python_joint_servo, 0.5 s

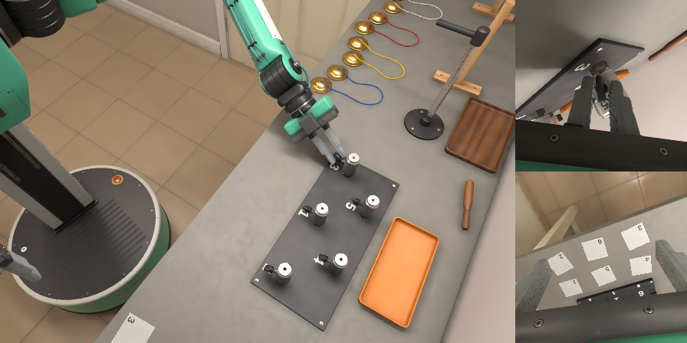R joints 107 28 -87 98 -73 99 -108, 551 -76 240, 0 0 -100, 0 100 0, 110. L joints 76 81 -94 101 38 -22 8, 667 533 40, 85 -3 -52, 39 69 61, 17. Torso joints 578. Camera 845 105 694, -36 36 -86, 72 70 -1
right.servo_j([1.874, 0.484, -1.515, 1.712, -1.275, 1.724, -1.884])
right.gripper.move(0.110)
left.servo_j([1.329, 1.422, -1.633, 1.765, 0.667, -0.391, 0.142])
left.gripper.move(0.017)
torso.move(0.578)

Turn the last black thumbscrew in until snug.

right.servo_j([1.871, 0.484, -1.517, 1.713, -1.278, 1.721, -1.884])
left.servo_j([1.476, 1.414, -1.805, 1.762, 0.622, -0.375, -0.870])
torso.move(0.580)
